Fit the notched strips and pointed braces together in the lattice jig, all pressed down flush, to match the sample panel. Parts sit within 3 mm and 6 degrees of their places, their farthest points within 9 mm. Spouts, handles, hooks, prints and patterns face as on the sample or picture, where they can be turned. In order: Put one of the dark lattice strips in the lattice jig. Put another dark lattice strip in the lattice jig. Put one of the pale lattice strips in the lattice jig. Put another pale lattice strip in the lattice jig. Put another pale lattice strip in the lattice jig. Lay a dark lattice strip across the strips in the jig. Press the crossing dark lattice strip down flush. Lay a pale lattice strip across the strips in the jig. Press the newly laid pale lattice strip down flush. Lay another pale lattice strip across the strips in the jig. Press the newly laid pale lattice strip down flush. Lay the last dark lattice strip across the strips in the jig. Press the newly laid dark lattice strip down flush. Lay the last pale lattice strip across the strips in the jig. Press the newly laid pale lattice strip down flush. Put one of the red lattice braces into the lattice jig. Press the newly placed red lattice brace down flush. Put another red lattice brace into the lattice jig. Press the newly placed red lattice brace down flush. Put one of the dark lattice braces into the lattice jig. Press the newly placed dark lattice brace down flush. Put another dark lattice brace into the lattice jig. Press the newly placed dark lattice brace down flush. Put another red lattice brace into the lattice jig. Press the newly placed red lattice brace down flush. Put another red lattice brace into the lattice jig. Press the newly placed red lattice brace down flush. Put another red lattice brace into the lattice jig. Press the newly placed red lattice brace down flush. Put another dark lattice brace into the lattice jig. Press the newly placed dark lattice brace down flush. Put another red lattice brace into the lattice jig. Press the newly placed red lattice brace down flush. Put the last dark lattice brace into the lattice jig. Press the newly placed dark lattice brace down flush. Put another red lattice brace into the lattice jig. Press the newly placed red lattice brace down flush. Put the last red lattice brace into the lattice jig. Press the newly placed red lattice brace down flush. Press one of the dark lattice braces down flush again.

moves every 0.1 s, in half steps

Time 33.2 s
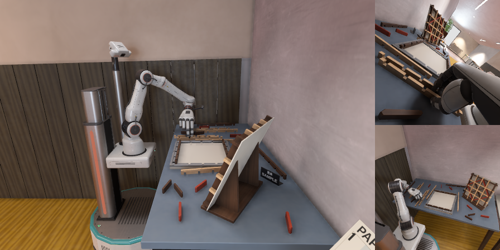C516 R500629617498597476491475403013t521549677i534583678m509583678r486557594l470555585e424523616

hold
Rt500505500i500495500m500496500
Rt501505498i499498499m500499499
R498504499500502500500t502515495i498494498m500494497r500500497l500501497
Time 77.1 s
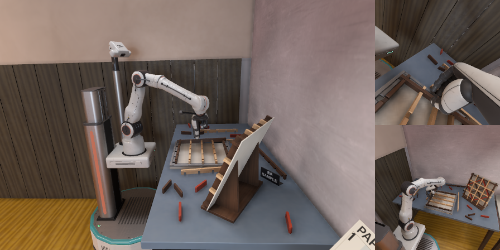C516 R512619582501600506501494600013t521550676i534584678m509583678r486557589l469556580e426523586

R556488509r500501505l501500502
R563500513r500500503l500500502
R566504516499500502500l500500502
R558508513l500500502
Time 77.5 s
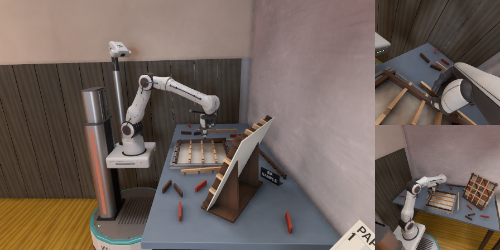C516 R525618584498600508501492600013t521549676i534584678m509584678r486557593l469556582e437528583

R537512508r500500501l501500502
R512518501l501500502
R501520498
R498522499l500499501
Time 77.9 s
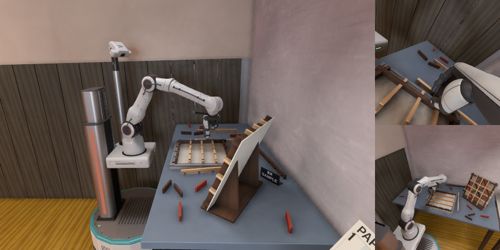C516 R528621585499600508501492600013t522550676i534584678m509584678r486557594l470556584e441530583

R498522499
R498520499
R498520499
Rl501500500
Rt499497501
Rt499496502
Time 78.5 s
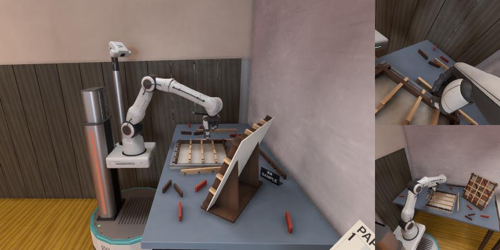C516 R528621584499600507501493600011t522552676i534584678m509584678r486557594l470555584e441530583

R498516501
R499506504t499495502
R501496511
R515494531t499495501
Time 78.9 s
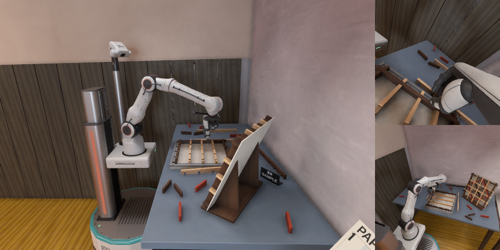C516 R528621586499600508501492600014t521548677i534584678m509584678r486557594l470555584e441530583

R529492553t499499500
R542496577t500502499
R549500590500502500500
R553502597
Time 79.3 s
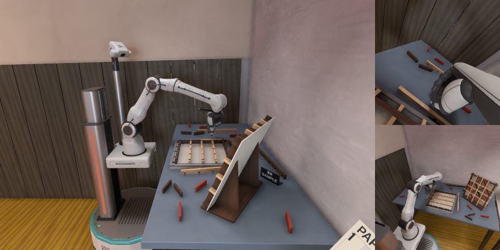C516 R538620603498600507502493600014t521549677i534584678m509584678r486557594l470555584e446532587

R553502597
R553500597501502496500
R551500596499502496500
R551500596
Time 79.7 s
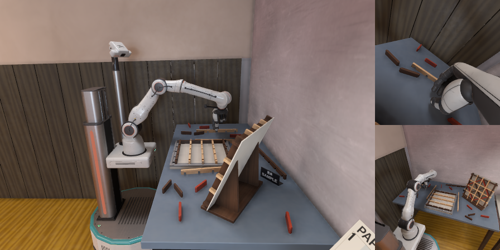C516 R550620624498600506502494600013t521549677i534584678m509584678r486557594l470555584e453537594

R553500597501502496500
R552500592
R548502585
R537510564
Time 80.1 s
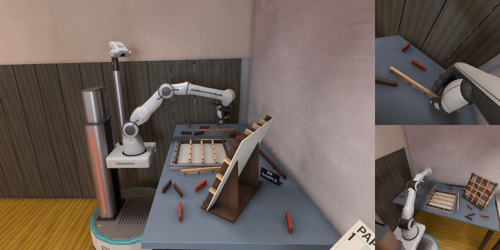C516 R560620643498600506503494600013t521549677i534584678m509584678r486557594l470555584e462544601

R524516542501502496500
R510512517
R501504502
hold
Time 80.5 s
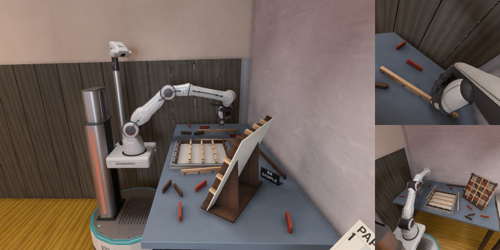C516 R563622647500600506503494600013t521549677i534584678m509584678r486557594l470555584e465547603

hold
R498500499500500500500
hold
R498508499
R501520498500498500500
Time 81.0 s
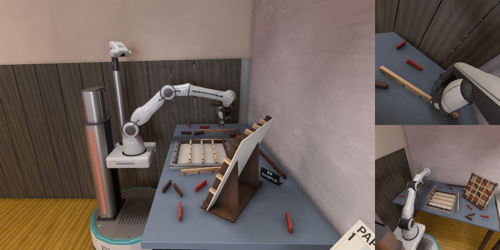C516 R563623647500600506503494600013t521549677i534584678m509584678r486557594l470555584e465547603

R501530498
R499530498500498500500
R499528498
R499524498
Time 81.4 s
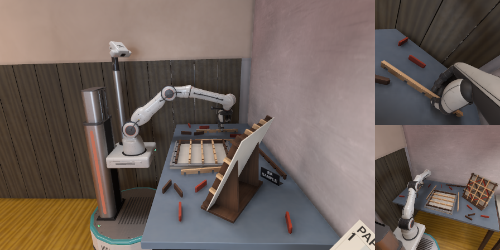C516 R563629646499600506502494600013t521549677i534584678m509584678r486557594l470555584e466549603

R498516499
hold
hold
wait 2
Rt500504500i500496500m500497500
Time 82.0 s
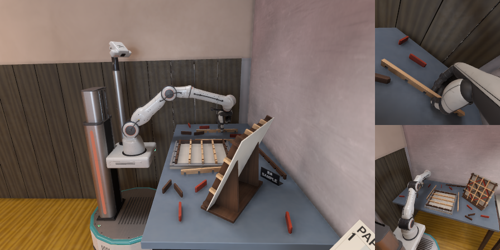C516 R563630647499600506502494600013t521549677i534584678m509584678r486557594l470555584e466549603

Rt500505500i500494500m500495500
Rt500505500i500494500
Rt500501500i500498500m500499500
Rt501512496i499495498m500496498r500500498l500500498
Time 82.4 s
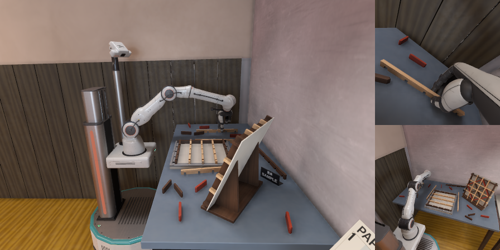C516 R563630647499600506502494600008t521551677i534580679m509581678r486557594l470555584e466549603

Rt502522492i498490496m499491496r500500496l501500496
R498494499t503528489i497487495m499488494r500500496
R499466498i497487495r500500496l501501496
R494440490t503527490i497486495m499486494r500500496l501501496
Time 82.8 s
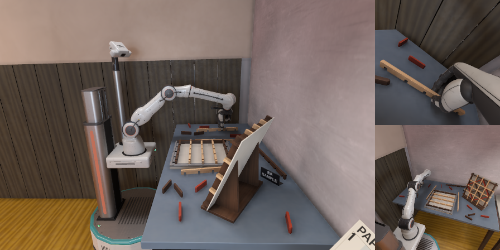C516 R563626646500600506502494600004t521554676i534579678m509580678r486557589l470556579e466548603

R485432465i497485494r500500496
R471442436m499487494r500501496l500501497
R462466417r500501496l500501497
R457488404500502500500
